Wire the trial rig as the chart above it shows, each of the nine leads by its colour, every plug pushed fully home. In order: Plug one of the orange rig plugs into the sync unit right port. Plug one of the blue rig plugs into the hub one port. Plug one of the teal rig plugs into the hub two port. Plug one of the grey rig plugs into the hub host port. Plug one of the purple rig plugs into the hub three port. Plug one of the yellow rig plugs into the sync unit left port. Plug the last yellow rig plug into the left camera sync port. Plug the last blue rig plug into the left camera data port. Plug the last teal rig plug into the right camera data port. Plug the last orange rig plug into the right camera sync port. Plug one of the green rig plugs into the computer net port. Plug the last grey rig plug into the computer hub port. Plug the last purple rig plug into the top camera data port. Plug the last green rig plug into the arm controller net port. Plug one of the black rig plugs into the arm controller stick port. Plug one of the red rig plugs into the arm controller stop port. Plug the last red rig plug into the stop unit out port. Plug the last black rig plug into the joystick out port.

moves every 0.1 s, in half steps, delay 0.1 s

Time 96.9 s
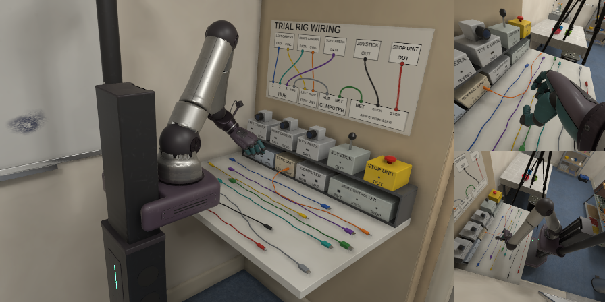C522 R532634582536587533574495433025t516519606i516575608m506543574r490541566l479539559e495520531

R490504529482454498500
R490504531482452498500
R490504531482452497500
R492504531482452497500
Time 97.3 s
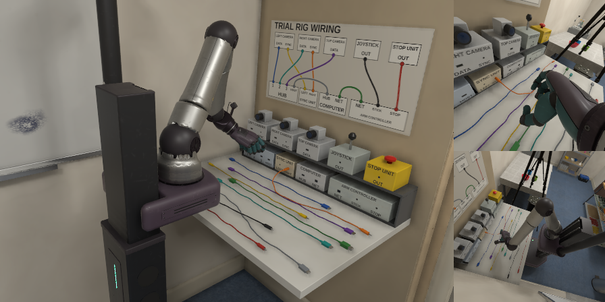C522 R530635587528590532588489454025t516519606i516575608m506543574r490541566l479539559e495520531

R492504531482452497500
R492504531482452497500
R490504531482452497500
R490504531482452497500
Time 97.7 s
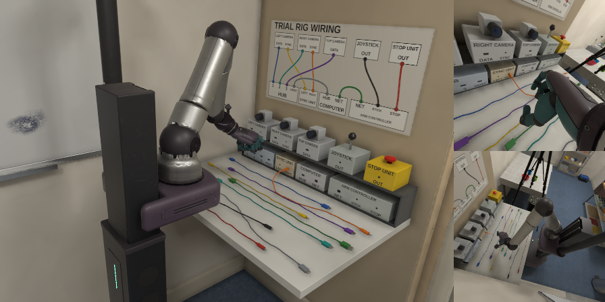C522 R528636592522593529597484480025t516519606i516575608m506543574r490541566l479539559e495520531

R490504531482452498500
R492502531482452498500
R492502531482452498500
R490502533482452497500
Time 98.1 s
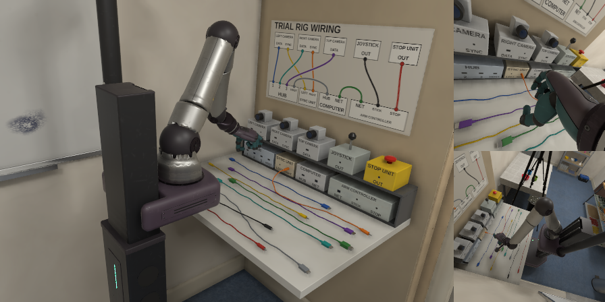C522 R527637597516596524598482508025t516519606i516575608m506543574r490541566l479539559e496520531

R490504533482452497500
R490504533482452497500
R492504531482452497500
R490504531482452498500
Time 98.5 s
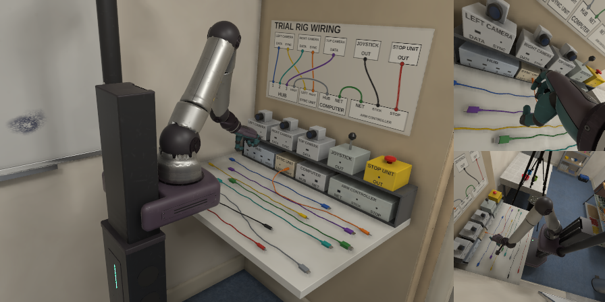C522 R525638603512598518592483535025t516519606i516575608m506543574r490541566l479539559e497520530

R490504533482452498500
R490504533482452498500
R490504533482452497500
R490504533484452497500
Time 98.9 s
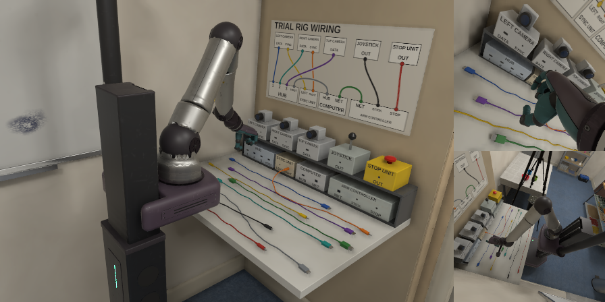C522 R523639608509599510579487560025t516519606i516575608m506543574r490541566l479539559e498521530

R490504533484452497500
R490504533484452497500
R490504533484452497500
R488504532485452495500
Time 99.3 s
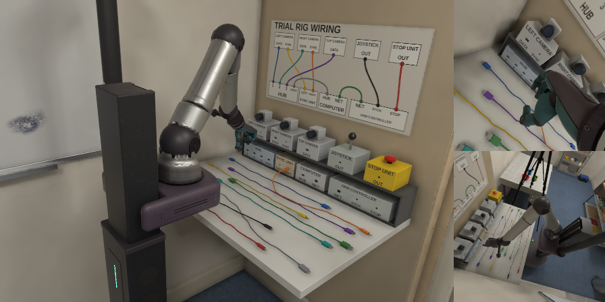C522 R522640613509600503560492579025t516519606i516575608m506543574r490541566l479539559e500522531

R488504532489450494500
R488502532494450491500
R488504532498450489500
R488504530502450488500
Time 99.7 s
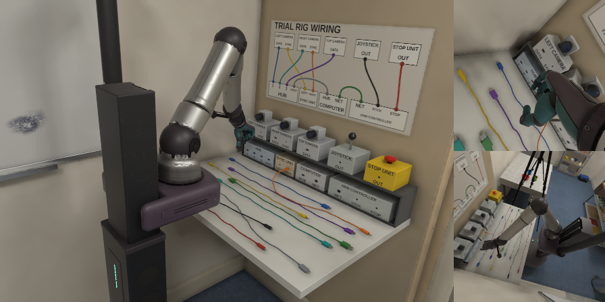C522 R520641619513599499537496593025t516519606i516575608m506543574r490541566l479539559e501524533

R486506530507452487500
R486504528509452485500
R487506526511452486500
R489504526511452486500
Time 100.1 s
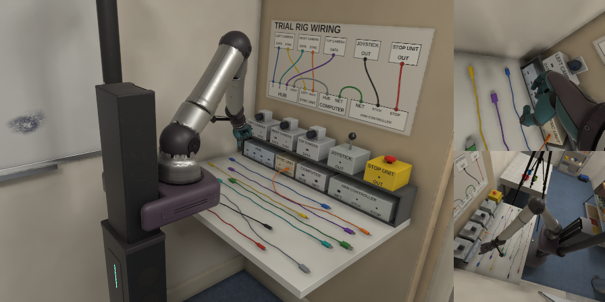C522 R518642624519598506510492599025t516519606i516575608m506543574r490541566l479539559e505527534

R489504526513452486500
R488504528513452486500
R488504528513452486500
R488504528513452486500
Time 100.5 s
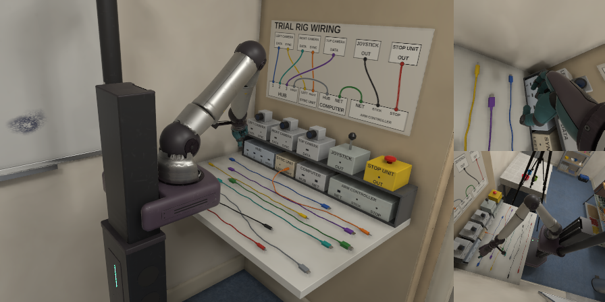C522 R516643629524595518483486598025t516519606i516575608m506543574r490541566l479539559e517534531

R489504526513452484500
R491506527513452484500
R491506527513452486500
R491506527513452486500
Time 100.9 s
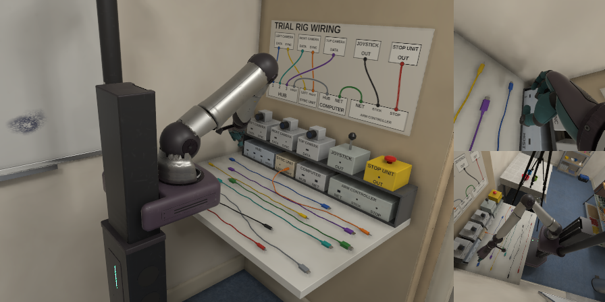C522 R515644635526592530457483588025t516519606i516575608m506543574r490541566l479539559e527542529

R491506527513452486500
R491506525513452486500
R491506527513452486500
R491506527511452486500e520554510
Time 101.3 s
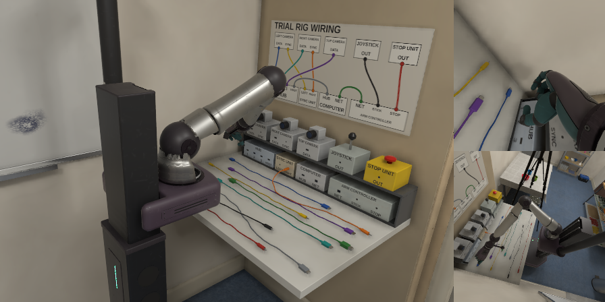C522 R513645640523587543434482573025t516519606i516575608m506543574r490541566l479539559e534552528

R491506527511452484500e513550515
R491506527511452484500e509548518
R491506527513452486500e506550522
R493506527513452486500e501550525
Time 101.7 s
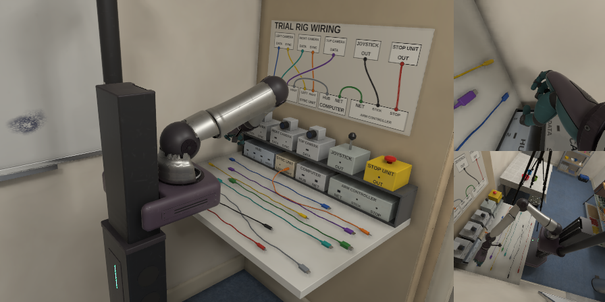C522 R511646645518583553416485552025t516519606i516575608m506543574r490541566l479539559e537560530

R493506527513452486500e497548528
R490506529511452486500e491550533
R492506529511454486500
R493510527511454486500
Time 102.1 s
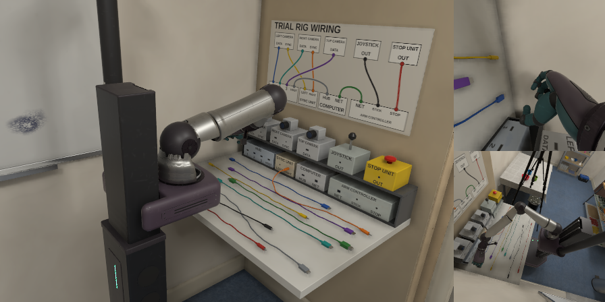C522 R510647650509578562404489527025t516519606i516575608m506543574r490541566l479539559e537567534

R493518527511454484500
R493528527511454486500
R493544523511462488500
R495556515508470491500
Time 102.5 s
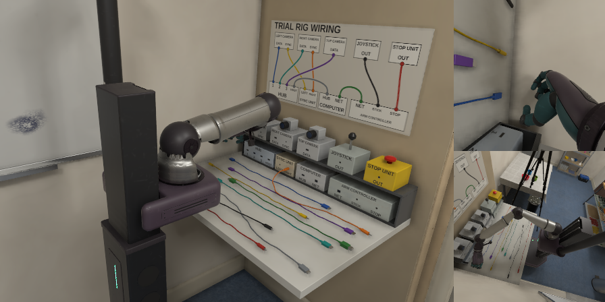C522 R508650655498574567400497501025t516519606i516575608m506543574r490541566l479539559e534576540

R496556507
R498548502503490496500
R500532500
hold
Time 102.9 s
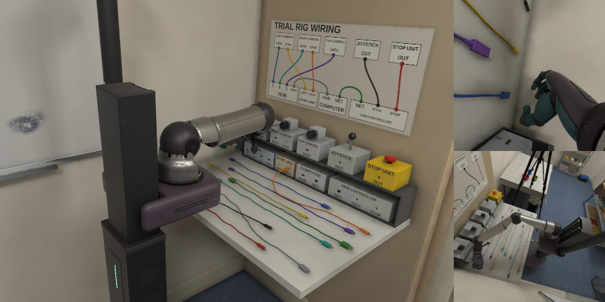C522 R508659657493572569400500491025t516519606i516575608m506543574r490541566l479539559e530585545

hold
hold
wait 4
R503512496500504500500
R507528497500506500500
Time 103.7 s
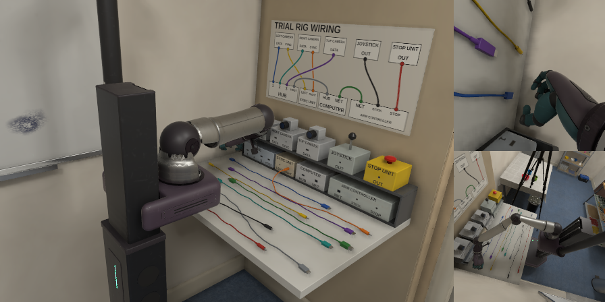C522 R508660657493572569400500490025t516519606i516575608m506543574r490541566l479539559e530587546

R509544498500508500500
R511550498500510500500
R506546499
R505540497
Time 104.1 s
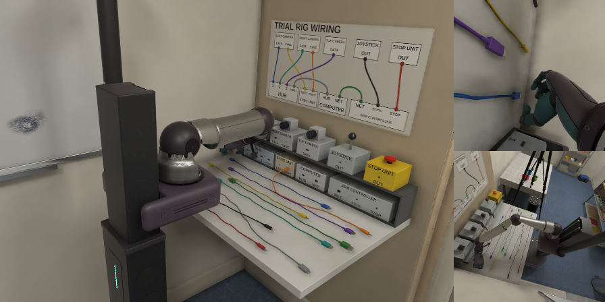C522 R509666657496572569400500494025t516519606i516575608m506543574r490541566l479539559e530590546

R502530498
R500522498
R500516498
R501510496
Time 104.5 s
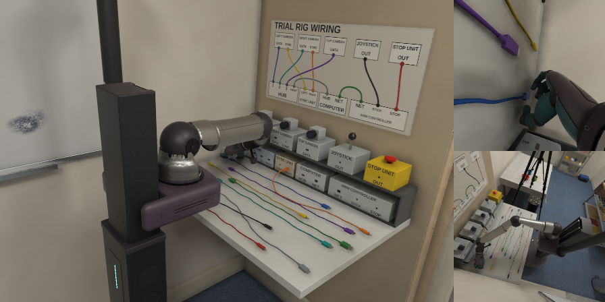C522 R510672658497572569400500496025t516519606i516575608m506543574r490541566l479539559e529595547

R501506496
hold
hold
Rt501504500i501495500
hold
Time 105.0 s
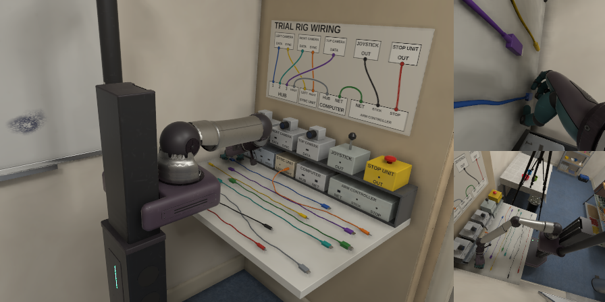C522 R510673658497572569400500496025t516519606i516575608m506543574r490541566l479539559e529596547

hold
Ri501495500
Ri501495500
Rt501502500
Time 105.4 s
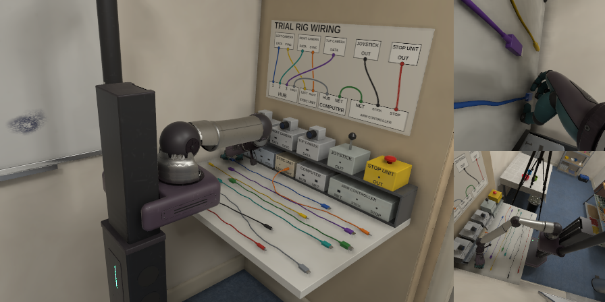C522 R510673658497572569400500496018t516523606i517570608m506543574r490541566l479539559e529596547

Rt501503500i501495500
Rt501504500
Ri501495500
Rt501503500i501495500
Rt500503500
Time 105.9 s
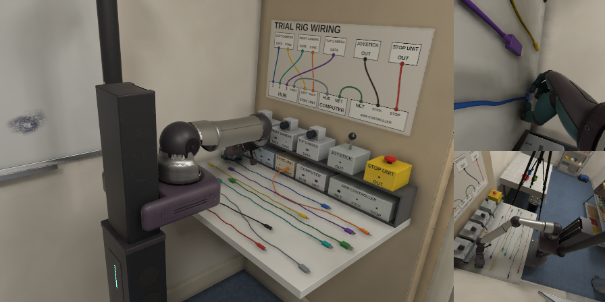C522 R510673658497572569400500496013t517527606i518565607m506543574r490541566l479539559e529596547

Rt500498500i500496500
Ri500496500
Rt500501500i500499500
Rt501505499i501497499m500500498r500500498l500500498
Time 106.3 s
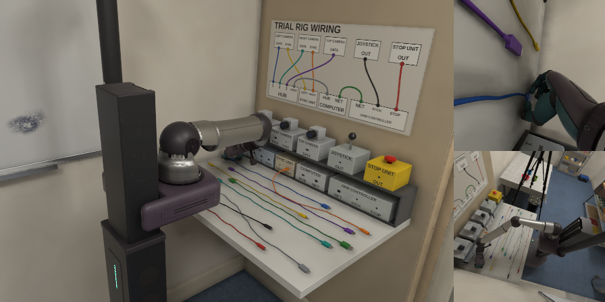C522 R510673658497572569400500496011t517527606i518562607m506543574r490541566l479539559e529596547

Rt501507498i501496498m500500497r500500497
Ri501495498m500500497l501500497
Rt501505499i501495499m500500497r500500497
Rm500500497r500500497l501501498
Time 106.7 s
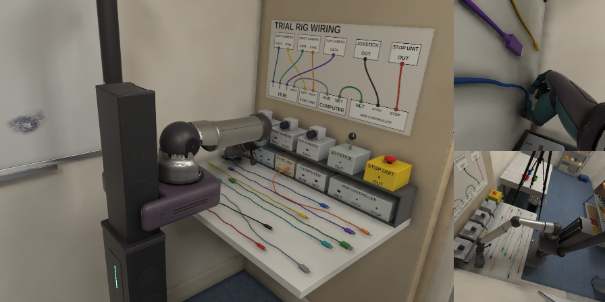C522 R510673658497572569400500496006t518531605i518561606m506543572r490541563l479539557e529596547

Ri501495499m500500497l500500498
Rt500504499i501494498m500500497r500500497l500500498
Ri501493498m500500497l500500498
Rm500500497r500501497l500501498
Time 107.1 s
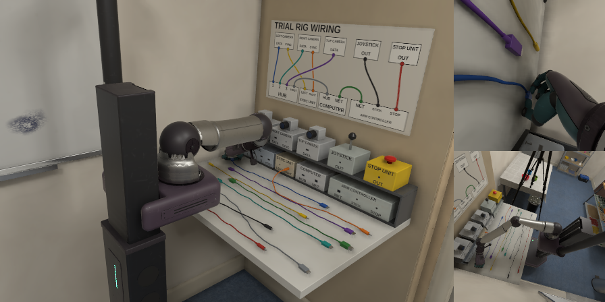C522 R510673657497572569400500496005t518532605i519561607m506544568r490540560l479540555e529596547

hold
Rm500500497r500501498l500501498
hold
hold
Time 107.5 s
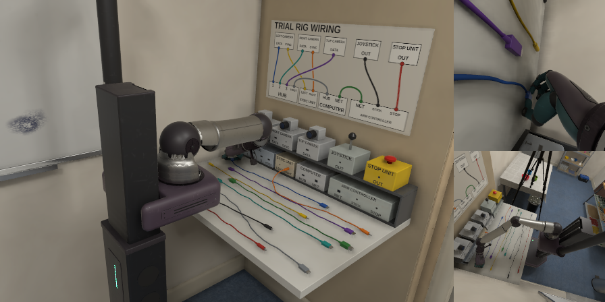C522 R510673657497572569400500496005t518533606i519561608m506544564r490541557l478541552e529596547

R500498498i501493497m500502499r499501499l500501499
hold
hold
hold
hold
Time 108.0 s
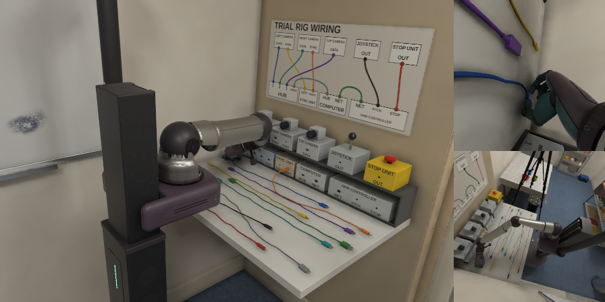C522 R510673657497572569400500496005t518533606i518561608m506545563r490542556l478542551e529595547

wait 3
Rt499502499i500495497r500501500
R498502498t500501500i500498500r500501500
R498504498t500499500i500501500r500499500
Rt500496500i500504500r500499500
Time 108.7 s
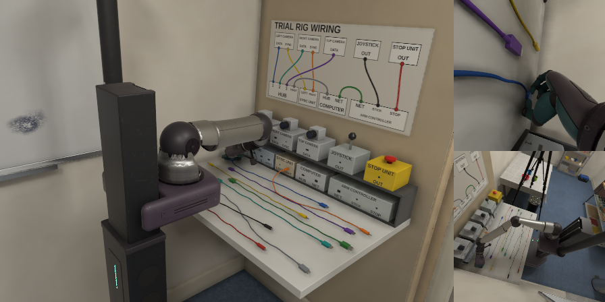C522 R510673657497572569400500496006t518533606i518561608m506545563r490543556l478542551e529595547

hold
hold
hold
hold
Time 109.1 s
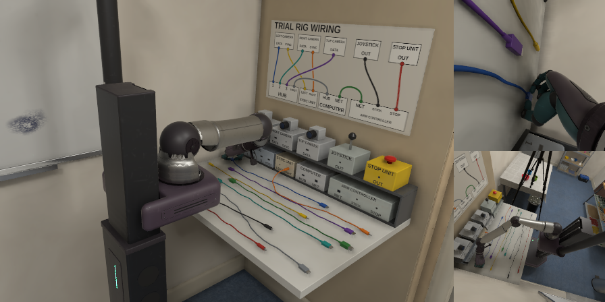C522 R510673658497572569400500496010t518529605i518563607m506545563r490542556l478542551e529596547

hold
R499502494t501499501i500503502
R500502492
R500502490
R498504489
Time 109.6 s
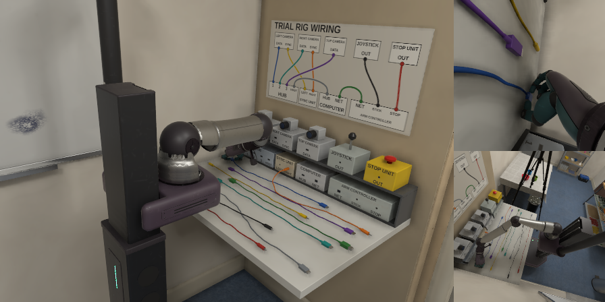C522 R510673657497572569400500496011t518529606i518564608m506545563r490542556l478542551e529595547

Ri500502501
Rt501499500
R497506493500500500500
Rt501500501i500500501m500499503r500500502l500499502
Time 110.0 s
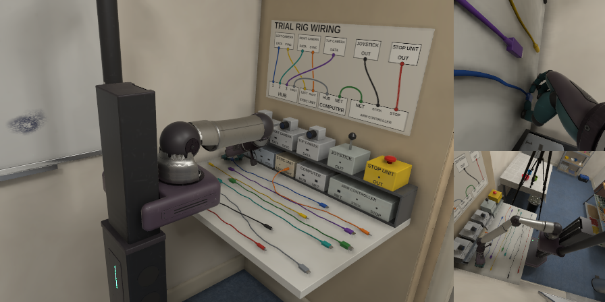C522 R510673657497572569400500496012t518528606i518565608m506545563r490542556l478542551e530595546

R499504496t500504501i500496501m500498512r500498510l501497509
Ri500495500
Rt500505500i501494500
Ri501494500
